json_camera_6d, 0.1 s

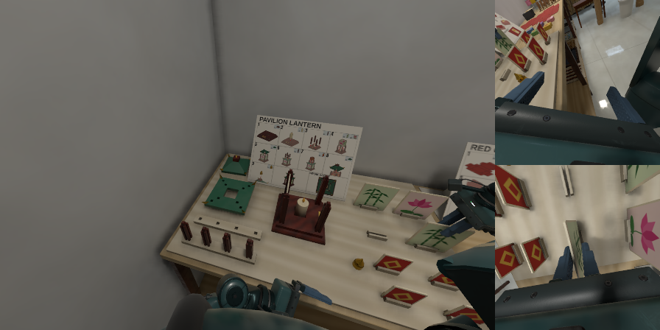R 574 186 524, -20 74 64, 27 -59 76, 17. L 154 362 401, 90 44 7, -41 88 -24, 110. Base. Camera 590, 0 -79 -62
{"right": {"position": [0.574, 0.186, 0.524], "rotation": [-0.941, -0.328, 0.086, 0.274, -0.589, 0.760], "gripper": 0.017}, "left": {"position": [0.154, 0.362, 0.401], "rotation": [0.168, -0.185, -0.968, -0.409, 0.881, -0.239], "gripper": 0.110}, "base": [0.000, 0.000, 0.000]}

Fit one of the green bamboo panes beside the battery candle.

{"right": {"position": [0.574, 0.187, 0.526], "rotation": [-0.941, -0.328, 0.086, 0.275, -0.591, 0.759], "gripper": 0.017}, "left": {"position": [0.154, 0.362, 0.400], "rotation": [0.168, -0.185, -0.968, -0.409, 0.881, -0.239], "gripper": 0.110}, "base": [0.000, 0.000, 0.000]}
